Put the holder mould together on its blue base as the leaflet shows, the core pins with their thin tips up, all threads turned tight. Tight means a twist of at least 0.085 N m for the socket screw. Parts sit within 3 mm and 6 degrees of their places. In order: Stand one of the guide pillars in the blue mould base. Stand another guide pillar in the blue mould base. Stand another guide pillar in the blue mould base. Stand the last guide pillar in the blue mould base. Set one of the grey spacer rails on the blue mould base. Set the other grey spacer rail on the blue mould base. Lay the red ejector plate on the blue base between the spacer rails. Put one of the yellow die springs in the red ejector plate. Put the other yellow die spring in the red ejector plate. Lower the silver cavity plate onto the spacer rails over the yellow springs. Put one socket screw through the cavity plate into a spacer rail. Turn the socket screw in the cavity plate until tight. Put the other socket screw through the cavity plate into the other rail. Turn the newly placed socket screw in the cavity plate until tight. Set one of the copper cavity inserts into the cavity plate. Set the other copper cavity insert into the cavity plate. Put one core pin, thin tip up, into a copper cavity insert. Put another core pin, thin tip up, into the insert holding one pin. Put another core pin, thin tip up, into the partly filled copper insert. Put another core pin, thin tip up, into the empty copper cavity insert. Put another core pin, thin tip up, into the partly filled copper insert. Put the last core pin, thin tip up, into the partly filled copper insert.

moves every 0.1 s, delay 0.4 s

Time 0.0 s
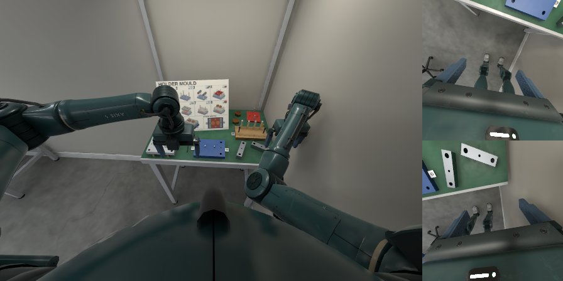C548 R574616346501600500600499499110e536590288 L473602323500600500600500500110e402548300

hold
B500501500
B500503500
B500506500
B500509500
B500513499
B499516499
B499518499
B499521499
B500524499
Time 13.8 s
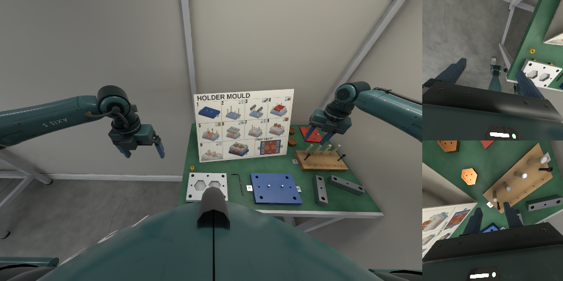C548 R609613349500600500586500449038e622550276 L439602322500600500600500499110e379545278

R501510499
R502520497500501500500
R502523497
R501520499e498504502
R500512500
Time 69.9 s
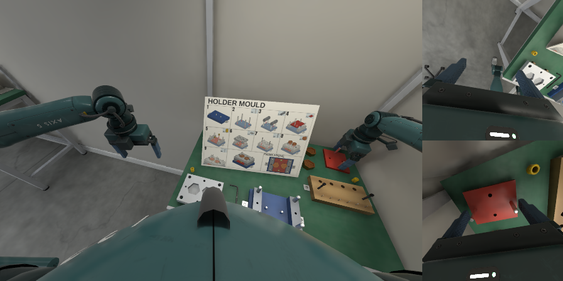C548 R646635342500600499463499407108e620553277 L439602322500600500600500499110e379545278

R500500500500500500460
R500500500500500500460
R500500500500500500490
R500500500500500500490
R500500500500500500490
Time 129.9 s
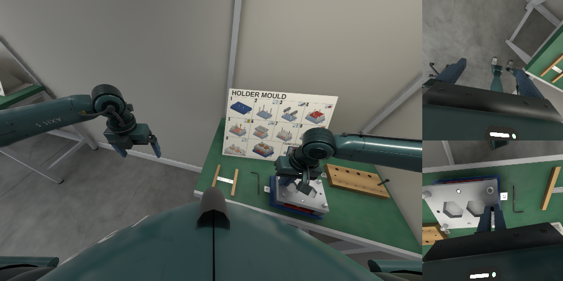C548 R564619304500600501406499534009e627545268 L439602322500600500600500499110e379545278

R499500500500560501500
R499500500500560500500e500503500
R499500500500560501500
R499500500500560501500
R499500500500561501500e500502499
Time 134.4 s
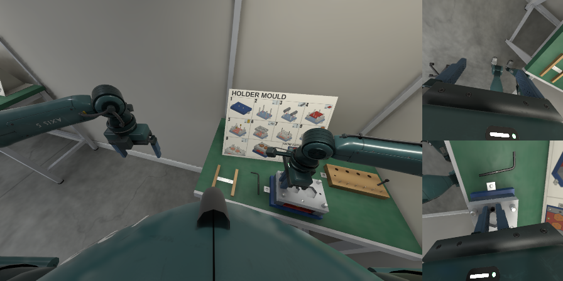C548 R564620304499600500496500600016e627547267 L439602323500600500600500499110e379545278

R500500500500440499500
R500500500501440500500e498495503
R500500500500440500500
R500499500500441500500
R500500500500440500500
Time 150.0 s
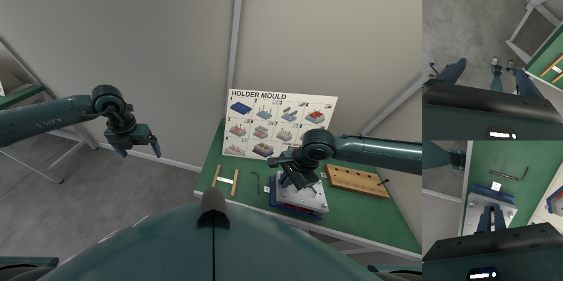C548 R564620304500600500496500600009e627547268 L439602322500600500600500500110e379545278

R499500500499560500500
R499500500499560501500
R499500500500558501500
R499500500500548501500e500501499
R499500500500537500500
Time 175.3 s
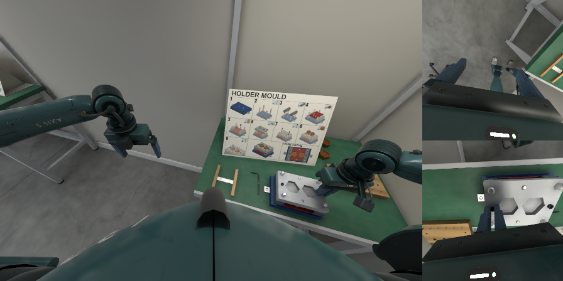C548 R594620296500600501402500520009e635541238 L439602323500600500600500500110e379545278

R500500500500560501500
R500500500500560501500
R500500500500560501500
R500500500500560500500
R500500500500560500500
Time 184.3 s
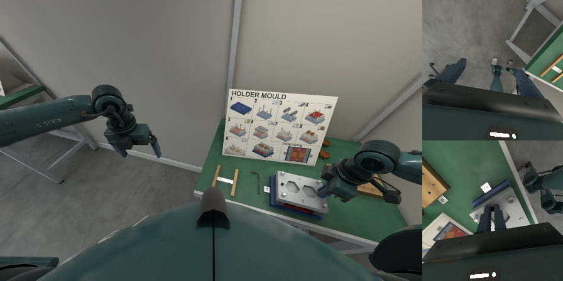C548 R594620296500600501442501419009e635541238 L439602323500600500600500500110e379545278

R500500500501499500500
R500500500501480500500
R500500500500457500500
R500500500500444500500
R500500500500440499500
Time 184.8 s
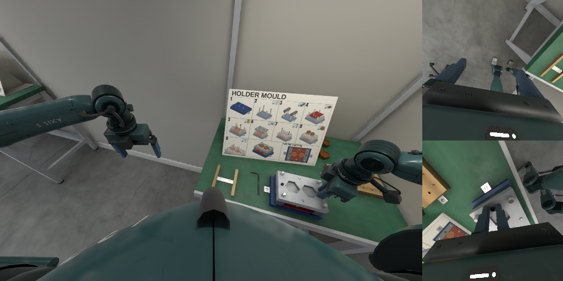C548 R594620296500600501442501418016e635541238 L439602322500600500600500500110e379545278

R500500500500439499500
R500500500500440499500
R500500500500440499500
R500500500500440499500
R500500500500440499500
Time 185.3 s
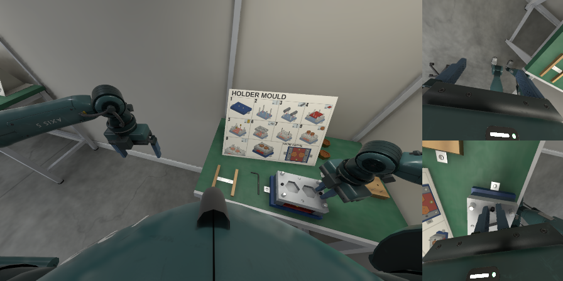C548 R594620296500600502534501406016e635541238 L439602323500600500600500500110e379545278

R500500500500440499500
R500500500500440499500
R500500500500440499500
R500500500500440499500
R500500500500440499500
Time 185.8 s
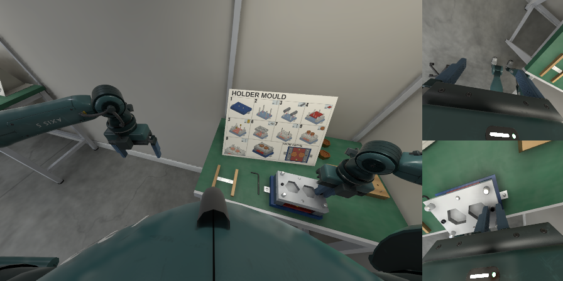C548 R594620296500600502599500488016e635540238 L439602323500600500600500500110e379545278

R500500500500440499500
R500500500500440499500
R500500500500440499500
R500500500500440499500
R500500500500440499500
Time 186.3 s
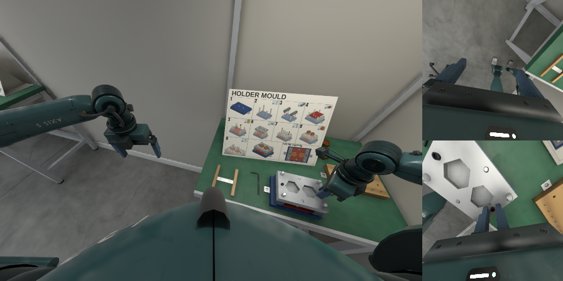C548 R594620296500600502555499584016e635540238 L439602323500600500600500500110e379545278

R500500500500440499500
R500500500500440499500
R500500500500440499500
R500500500500440499500
R500500500500440499500
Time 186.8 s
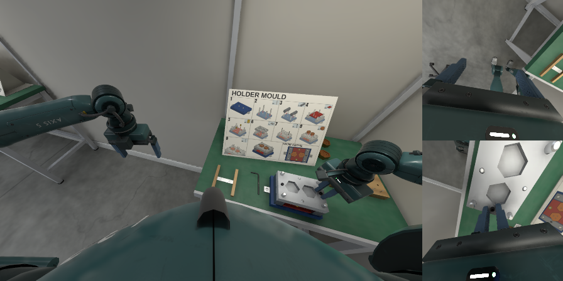C548 R594620296500600501459499591016e635541238 L439602323500600500600500500110e379545278

R500500500500440499500
R500500500500441499484
R500500500500460500500
R500500500500483500500
hold
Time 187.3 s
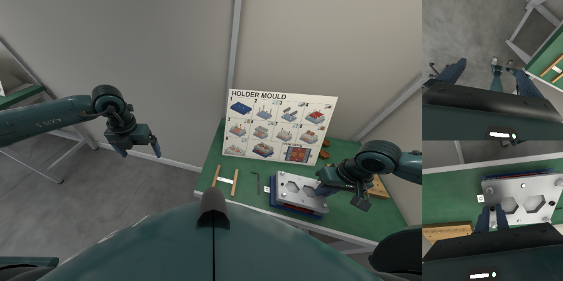C548 R594620296500600501400500492016e635541238 L439602323500600500600500500110e379545278

R500500500500502500500
R500500500500521500500
R500500500500544501500
R500500500500556501500
R500500500500559501500
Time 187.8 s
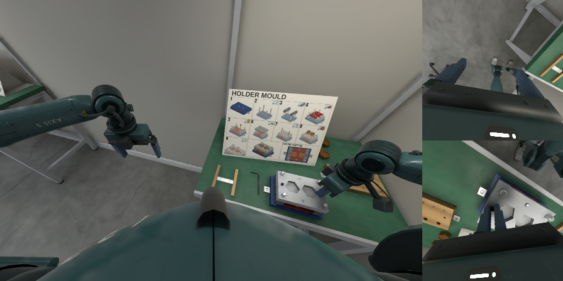C548 R594620296500600501410501457009e635541238 L439602323500600500600500500110e379545278

R500500500500560501500
R500500500500560501500
R500500500500561501500
R500500500500560501500
R500500500500560501500
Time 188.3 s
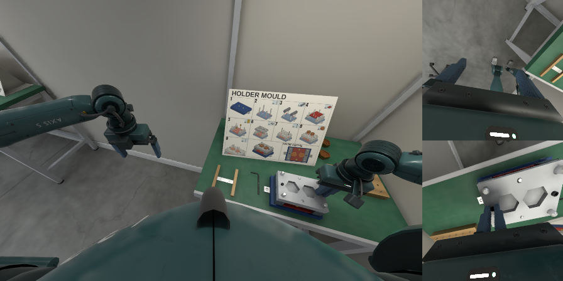C548 R594620296500600501414499550009e635541238 L439602323500600500600500499110e379545278

R500500500500560501500
R499500500500561501500
R499500500500560501500
R499500501500560501500
R500500501500560501500
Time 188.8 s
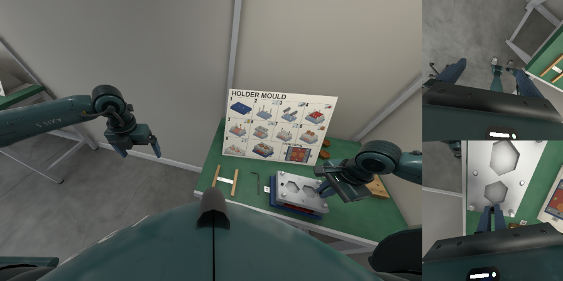C548 R594620296500600501507499600009e635541238 L439602323500600500600500500110e379545278

R500500501500560501500
R500500501500560501500
R500500501501560501500
R500500501501560501500
R500500501500560501500
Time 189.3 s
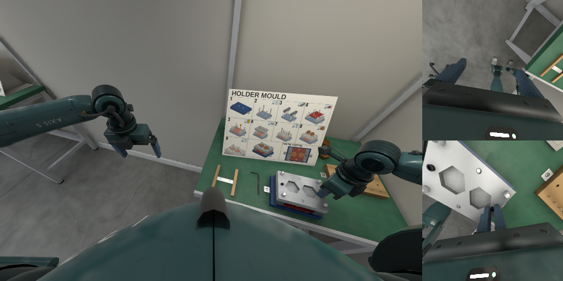C548 R594620296501600501593499537009e635541238 L439602323500600500600500500110e379545278

R500500501500561501500
R500500501501560501500
R500500501501560501500
R501500501500560501500
R501500501500560501500
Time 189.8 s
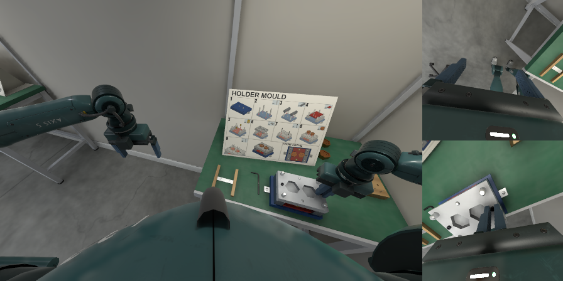C548 R594620296500600501582500442009e635541238 L439602323500600500600500500110e379545278

R501500500500560500500
R501500500500559500500
R501500500500540500500
R500500500500517500500
hold
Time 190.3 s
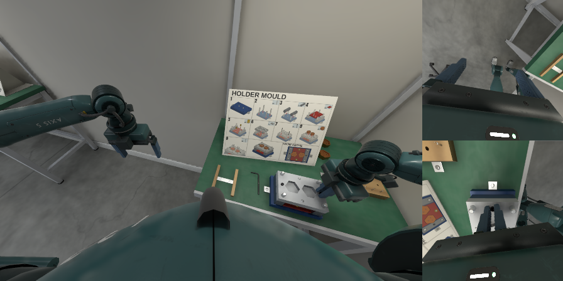C548 R594621296500600501474501404009e635541238 L439602323500600500600500499110e379545278

hold
R500500500500499500510
R501500500500499500507
R501500500500498500500
R500500500500480499500
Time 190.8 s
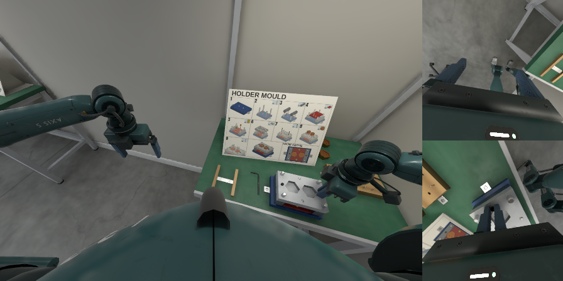C548 R594621296500600501441501419009e635541238 L439602323500600500600500500110e379545278

R499500500500457499500
R499500500500443499500
R500500500499440499500
R500500500499440499500
R500500500500440500500
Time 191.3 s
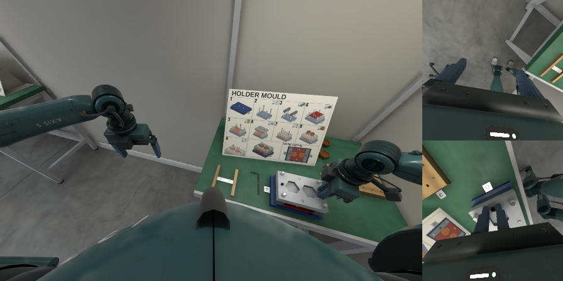C548 R594621296500600501469501405016e635541238 L439602323500600500600500500110e379545278

R500500500500440500500
R500500499500439499500
R500499500500439499500
R500500500499439499500
R500500500499440499500
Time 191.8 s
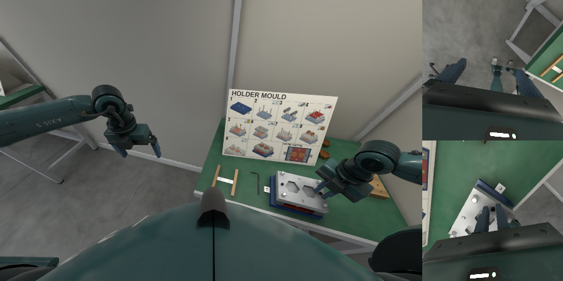C548 R594621296500600501571501430016e635541238 L439602323500600500600500500110e379545278

R500500500500440499500
R500499500500440500500
R500500500499440500500
R500500500500440499500
R500500500500439499500
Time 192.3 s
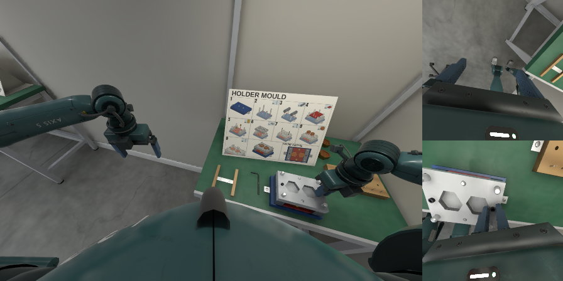C548 R594620296501600501594499533016e635541238 L439602322500600500600500500110e379545278

R500500500500440499500
R500500500500440500500
R500500500500440500500
R500500500500440499500
R500499500500440499500
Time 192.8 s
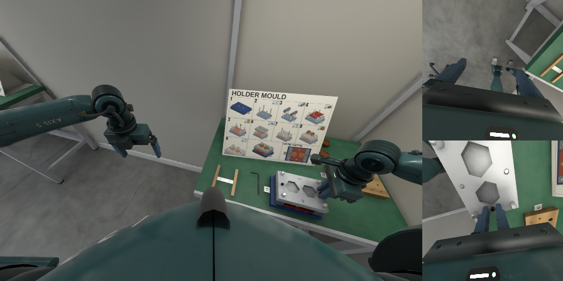C548 R594620296501600501512499599016e635541238 L439602323500600500600500500110e379545278

R500499500500440499500
R500500500500439499500
R500500500500440499500
R500500500499440500500
R500500500499441500484
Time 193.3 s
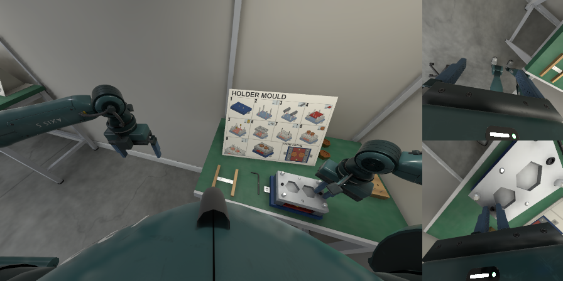C548 R594620296500600501416500554016e635541238 L439602323500600500600500500110e379545278

R500500500500459500500
hold
R500500500500497500500
hold
hold
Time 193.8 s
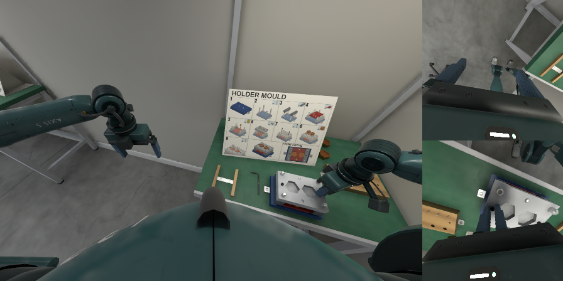C548 R594620296500600501409501458008e635541238 L439602322500600500600500499110e379545278

R500500500500525500500
R500500500501550500500
R500500500501560500500
R500500500500560501500
R500500500500561501500
R500500500500561501500
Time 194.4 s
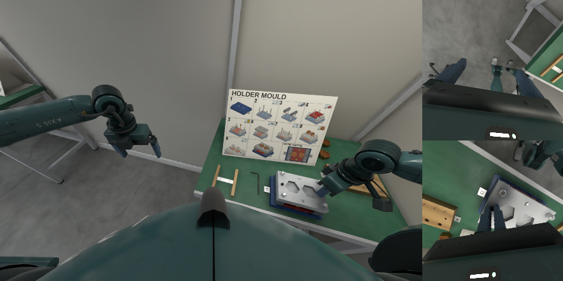C548 R594620296500600501402501479008e635541238 L439602323500600500600500500110e379545278

R500500500500561501500
R500500500500561501500
R500500500500560500500
R500500500500560500500
R500500500501561501500
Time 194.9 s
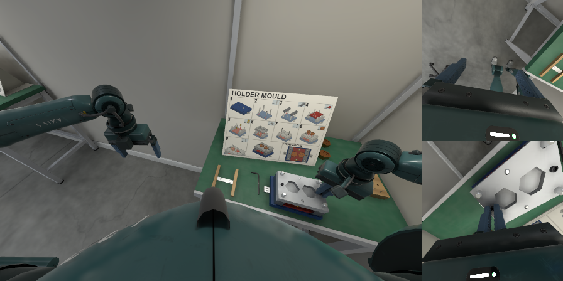C548 R594620296500600501439499579008e635541238 L439602323500600500600500500110e379545278

R500500500501560501500
R500500500500560501500
R500500500500561501500
R500500501500560501500
R500500501500560501500
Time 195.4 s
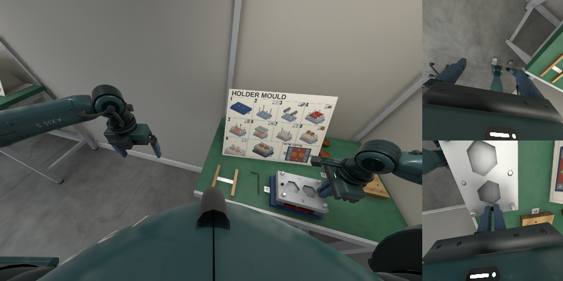C548 R594620296500600502544498590008e635541238 L439602323500600500600500500110e379545278

R500500501500560501500
R500500501500561500500
R500500501501561500500
R500500501501558501500
R500500501501547501500
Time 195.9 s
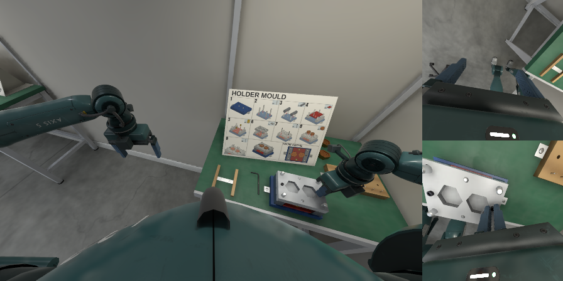C548 R594620296500600501599500512008e635541238 L439602323500600500600500500110e379545278

R500500501500536500500
R500500500500531500500
R500500500501530501500
R500500500501530501500
R500500500500528500500
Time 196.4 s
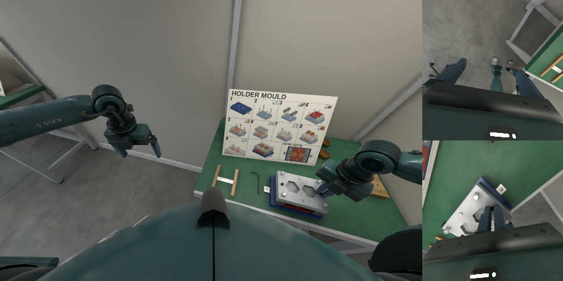C548 R594620296501600501555500416008e635542238 L439602323500600500600500500110e379545278

R500500500500490500500
hold
hold
hold
hold
